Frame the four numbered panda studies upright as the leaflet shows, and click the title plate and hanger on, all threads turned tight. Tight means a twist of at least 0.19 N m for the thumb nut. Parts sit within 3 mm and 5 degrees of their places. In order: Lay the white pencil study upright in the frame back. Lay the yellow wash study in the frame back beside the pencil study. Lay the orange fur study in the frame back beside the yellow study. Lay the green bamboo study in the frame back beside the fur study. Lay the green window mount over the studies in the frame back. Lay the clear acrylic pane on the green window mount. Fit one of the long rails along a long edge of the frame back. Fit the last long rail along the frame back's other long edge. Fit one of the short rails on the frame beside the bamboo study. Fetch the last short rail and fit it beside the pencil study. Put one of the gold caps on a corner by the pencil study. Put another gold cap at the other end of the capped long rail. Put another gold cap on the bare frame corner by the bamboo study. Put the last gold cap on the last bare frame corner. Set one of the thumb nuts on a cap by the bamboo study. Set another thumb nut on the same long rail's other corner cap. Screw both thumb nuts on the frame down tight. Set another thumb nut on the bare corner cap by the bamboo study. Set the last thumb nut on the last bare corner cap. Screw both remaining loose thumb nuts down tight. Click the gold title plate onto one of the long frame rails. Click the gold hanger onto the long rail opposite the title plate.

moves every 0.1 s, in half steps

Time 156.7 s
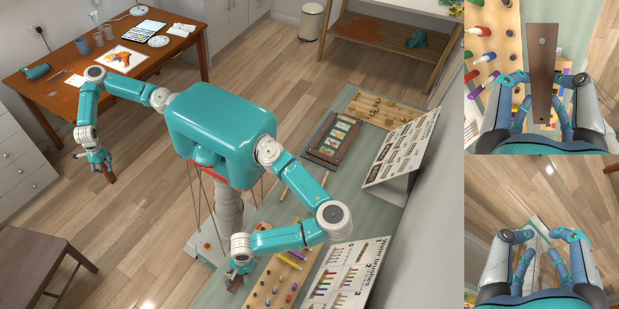C550 R346771463500600500549500587035t500476623i525500623m500525623r475500623e344705535 L497784350500600501403500475044t500529622i528500622m500472622r472500623e566708359

B435499517
B433499517
B430499516
B429499517
B428499518
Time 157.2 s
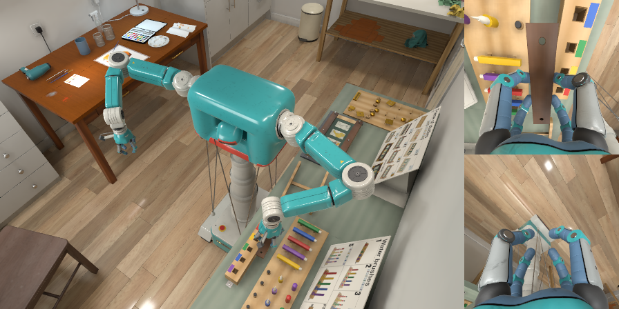C550 R369772489500600500546500589035t500476623i525500623m500525623r475500623e363705561 L523784382500600501404500472044t500529622i528500622m500472622r472500623e592708394

B428499519
B426499519
B428499518
B429499519
L500498500 B429499519
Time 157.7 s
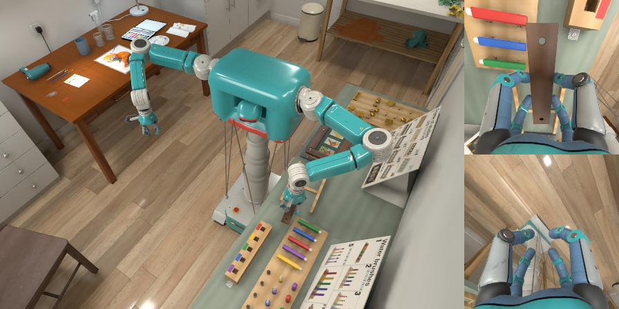C550 R391772517500600500542500591035t500476623i525500623m500525623r475500623e382705589 L549784417500600501405500468044t500529622i528500622m500472622r472500623e618708431

B431499519
L502496502 B433499520
B436499519
L498498500 B440499518
L498498500 B444499518
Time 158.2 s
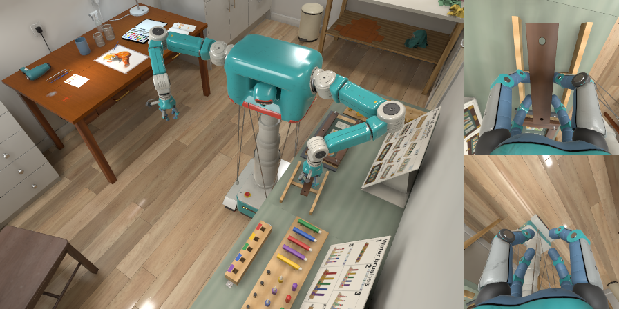C550 R410771544500600500539500592035t500476623i525500623m500525623r475500623e399705615 L572784449500600500406500465044t500529622i528500622m500472622r472500623e640708465

B447499518
B451499517
B455499516
B461499515
B466499514
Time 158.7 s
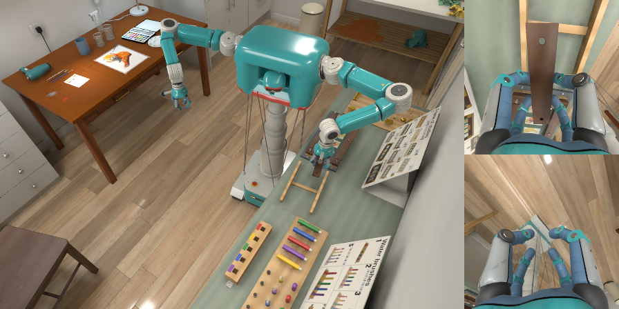C550 R424771564500600500536500593035t500476623i525500623m500525623r475500623e410705633 L589784474500600500408500462044t500529622i528500622m500472622r472500623e655708491

B471499513
B477500511
B482500509
B489500509
B495500507
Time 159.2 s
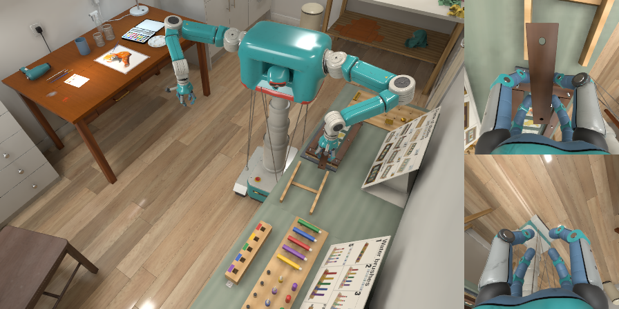C550 R429771570500600500534500594035t500476623i525500623m500525623r475500623e415705641 L596784484500600500408500460044t500529622i528500622m500472622r472500623e662708503

R500498500
hold
hold
hold
hold
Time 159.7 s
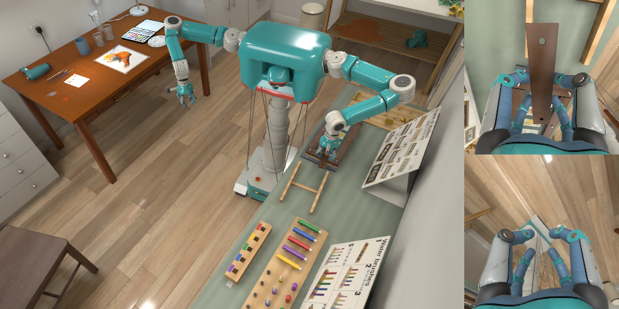C550 R430771570500600500534500594035t500476623i525500623m500525623r475500623e415705640 L597784484500600500409500459044t500529622i528500622m500472622r472500623e663708504

B500500501
B500500506
B500500515
B499500525
B499501534
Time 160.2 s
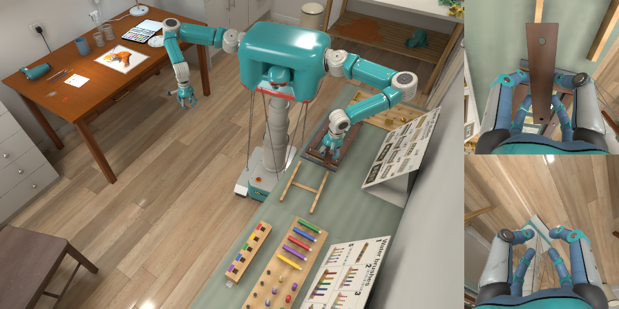C550 R431771565500600500530500595035t500476623i525500623m500525623r475500623e413705634 L601784486500600500410500456044t500529622i528500622m500472622r472500623e667708509

L504498502 B499502543
R500498498 L502498500 B499503551
R502498498 B499504560
L502496502 B499506566
B499508571
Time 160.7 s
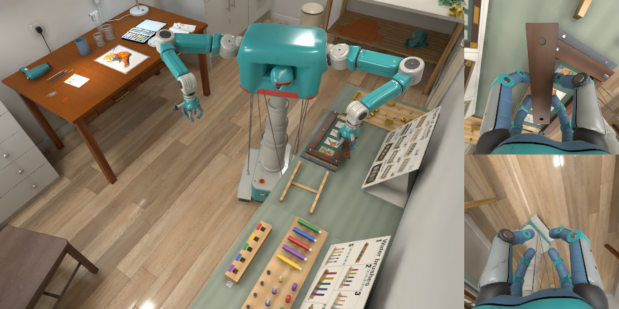C550 R442771539500600500508500600035t500476623i525500623m500525623r475500623e409705606 L626784501500600500422500437044t500529622i528500622m500472622r472500623e683708534

B499510575
R500498498 B500512579
B501514582
R502498500 B501516582
Li470501485m499530485r531501485 B501518578
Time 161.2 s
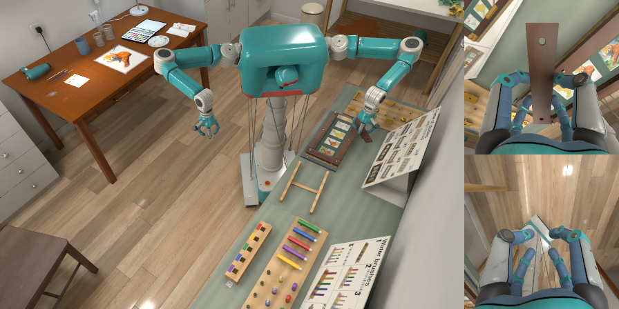C550 R462771512500600500482500598035t500476623i525500623m500525623r475500623e413705564 L649784523500600500442500419044t500529622i528500622m500472622r472500623e696708574

B502520577
B502523571
B501525562
L500498500 B500527557
B500529554
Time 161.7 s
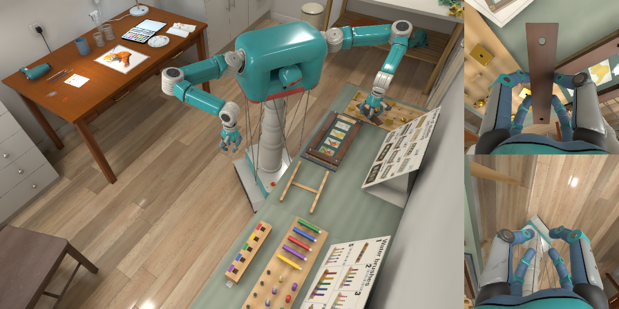C550 R491771487500600500454500589035t500476623i525500623m500525623r475500623e428705526 L667784553500600500468500405044t500529622i528500623m500472623r472500623e697708612

B500531548
B500532539
B500533531
R496498502 L498496500 B499534520
B499535510
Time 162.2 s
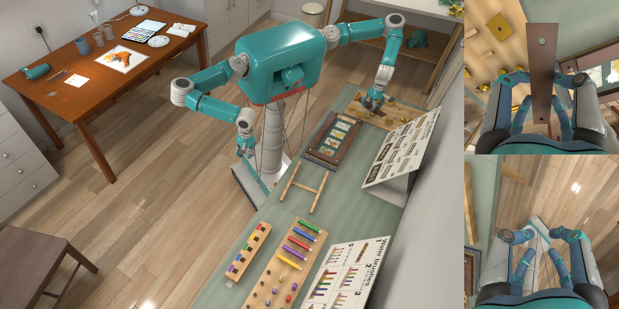C550 R505772479500600500444500583035t500476623i525500623m500525623r475500623e439705508 L672784564499600500479500402044t500529622i528500623m500472623r472500623e695708630

L498496500
hold
R498496502
hold
hold
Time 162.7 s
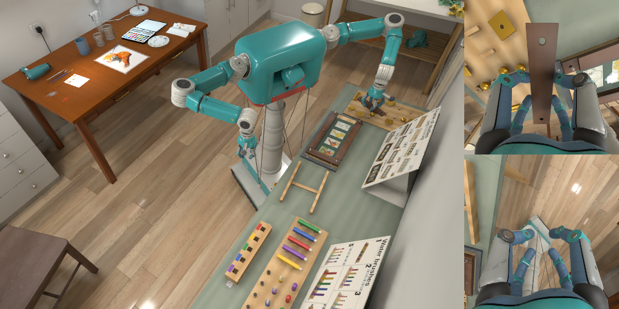C550 R506771478500600500443500582035t500476623i525500623m500525623r475500623e440705506 L673784565500600500480500402044t500529622i528500623m500472623r472500623e694708632

hold
hold
hold
hold
L486504502500492500500 B500500500
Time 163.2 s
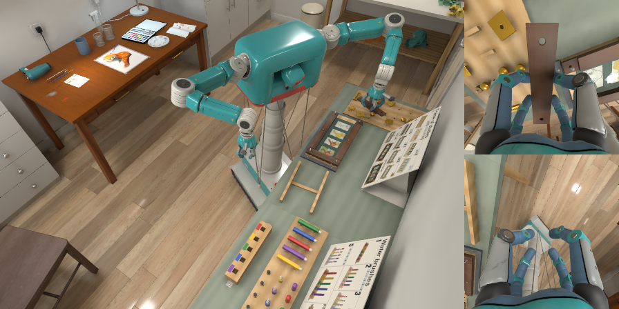C550 R506771478500600500443500582035t500476623i525500623m500525623r475500623e440705507 L672784565500600500481500402044t500529622i528500623m500472623r472500623e694708631

L468510506500484500500
L444520507500474500500
R502496500 L426526517500464500500
R502496504 L422530521500460500500
L428530513500462500500
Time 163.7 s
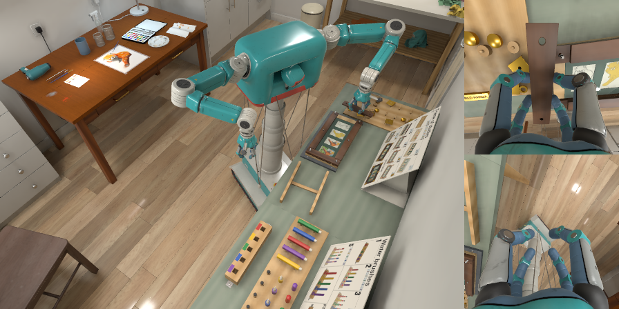C550 R506771478500600500443500582035t500476623i525500623m500525623r475500623e440705506 L655792568500600500510500401044t500529622i528500623m500472623r472500623e695713625

L450524506502474500500
L474516504502488500500
R496496504 L488506504500494500500t500479490i470501485m499530484r530501484
Li470501485m499530484r530501484
R496498502 L498496498i470501485m499530484r531501484
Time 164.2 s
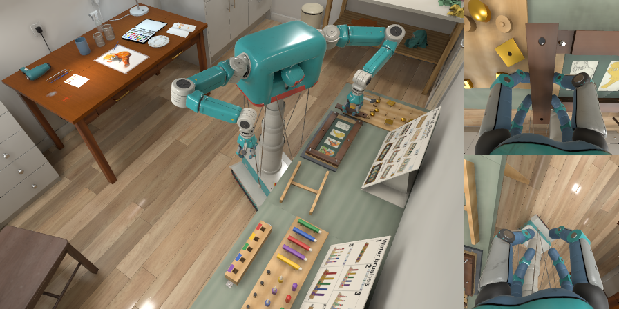C550 R506771478500600500443500582035t500476623i525500623m500525623r475500623e440705506 L650795569500600501520501402043t500528622i528500623m500472622r472500622e695718621

L498498498500502502500i470501486m499530485r530501485
Li470501486m499530485r530501485
Li470501485m499530485r530501485
Li470501485m499530485r530501485
Li470501485m499530485r530501485
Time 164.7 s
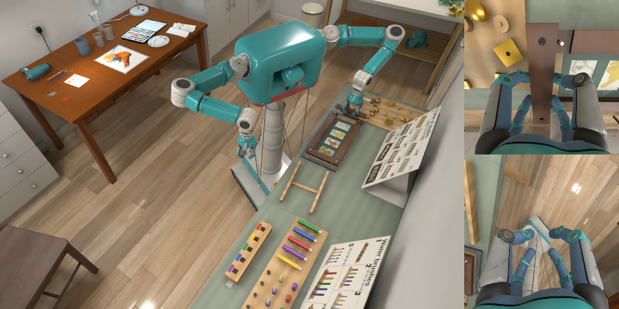C550 R506771478500600500443500582035t500476623i525500623m500525623r475500623e440705507 L650795569499600501519501402043t500528622i528500623m500472622r472500622e695718621

Li470501485m499530485r530501485
Li470501485m499530485r530501485
Li470501485m499530485r530501485
Li470501485m499530485r530501485
Li470501485m499530485r530501485
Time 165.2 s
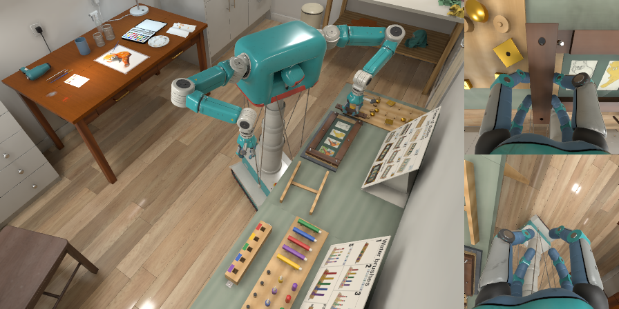C550 R506771478500600500443500582035t500476623i525500623m500525623r475500623e440705506 L650795569499600501519501402043t500528622i528500623m500472622r472500623e695718621

L498496498i470501485m499530485r530501485
L494498494500500498500i470501485m499530485r530501485
L486498486i470501485m499530485r530501485
L478500480i470501485m499530485r530501485
L480502480i470501485m499530485r530501485
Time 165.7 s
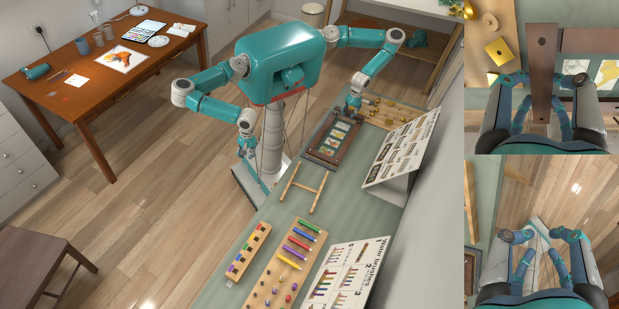C550 R506771478500600500443500582035t500476623i525500623m500525623r475500623e440705506 L646796565500600501519501402043t500528622i528500623m500472622r472500622e694720616

L486504486i470501485m499530485r530501485
L492506494i470501485m499530485r530501485
L496510498i470501485m499530485r530501485e498502490
L500512500498500500500i470501485m499530485r530501485
L500510502i470501485m499530485r530501485
